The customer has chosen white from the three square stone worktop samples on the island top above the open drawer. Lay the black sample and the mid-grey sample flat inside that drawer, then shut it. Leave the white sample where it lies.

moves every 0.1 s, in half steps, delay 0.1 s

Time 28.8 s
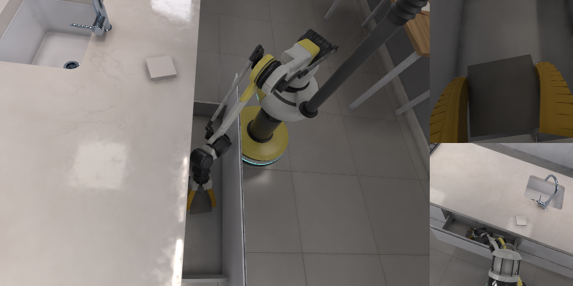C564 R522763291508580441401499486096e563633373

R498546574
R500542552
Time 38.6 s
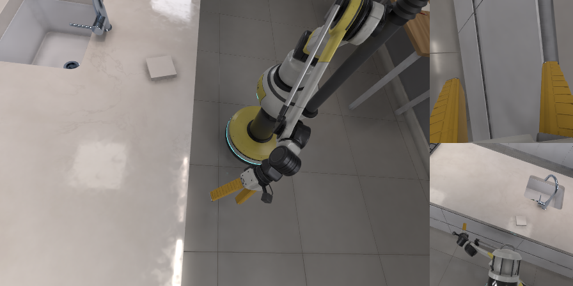C564 R537696283443577470420440496111e606583381

hold
hold
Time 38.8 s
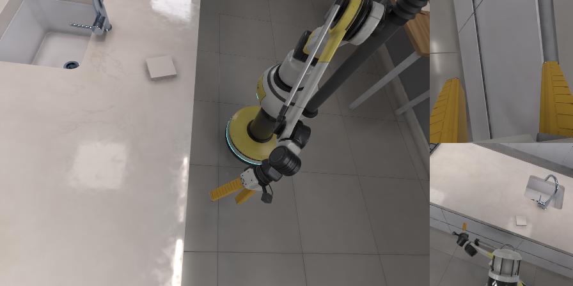C564 R537696283443577470420440496111e606583381

hold
hold
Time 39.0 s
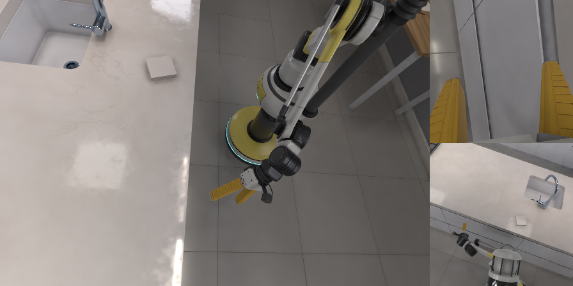C564 R537696283443577470420440496111e606583381

done
